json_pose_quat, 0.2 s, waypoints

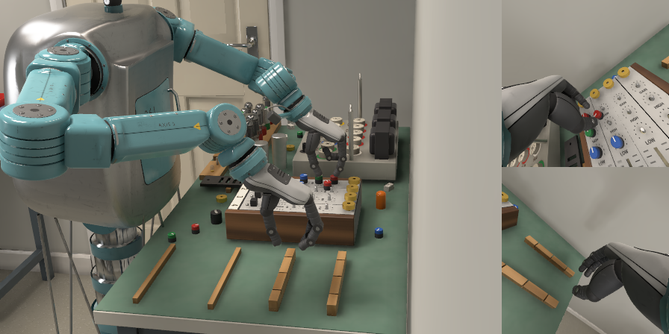R 486 -331 133, -1 0 -100, 100 0 -1, 30, tips 15 24 124, 24 69 126, 6 69 125. L 502 40 110, 0 0 -100, -99 -11 0, 12, tips 15 -27 124, 15 -65 126, 6 -44 74. Base. Camera 675 -1302 643, -23 90 -36, 97 23 -6
{"right": {"position": [0.486, -0.331, 0.133], "rotation": [0.002, -0.709, -0.706, 0.002], "gripper": 0.030, "thumb": [0.015, 0.024, 0.124], "index": [0.024, 0.069, 0.126], "middle": [0.006, 0.069, 0.125]}, "left": {"position": [0.502, 0.040, 0.110], "rotation": [0.001, -0.745, 0.667, -0.001], "gripper": 0.012, "thumb": [0.015, -0.027, 0.124], "index": [0.015, -0.065, 0.126], "middle": [0.006, -0.044, 0.074]}, "base": [0.000, 0.000, 0.000]}

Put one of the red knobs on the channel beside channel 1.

{"right": {"index": [0.024, 0.070, 0.126], "middle": [0.007, 0.069, 0.125]}, "left": {"position": [0.501, 0.038, 0.105], "rotation": [0.000, -0.745, 0.668, -0.001], "thumb": [0.015, -0.028, 0.124], "index": [0.015, -0.066, 0.126], "middle": [0.006, -0.044, 0.073]}}
